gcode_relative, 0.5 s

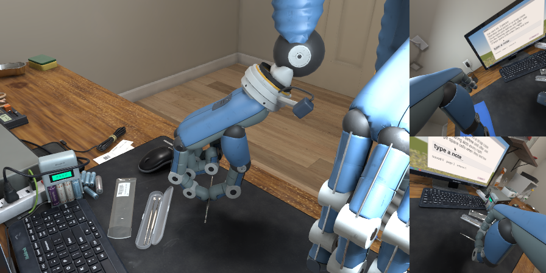R 630 -267 46, 7 5 -100, 62 -78 0, 0, tips 30 63 175, 34 84 178, 11 71 102, -18 68 91. L 682 42 235, 0 0 -100, -100 0 0, 154, tips 26 17 196, 37 -167 198, 7 -168 200, -22 -169 194. Camera 1041 145 525, -60 -61 -51, -71 70 -1

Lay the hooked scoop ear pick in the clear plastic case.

T1 G91 G1 X63.1 Y-52.2 Z3.7 A8.9 B6.4 C1.0 S0.0
T2 G91 G1 X0.0 Y-0.3 Z0.0
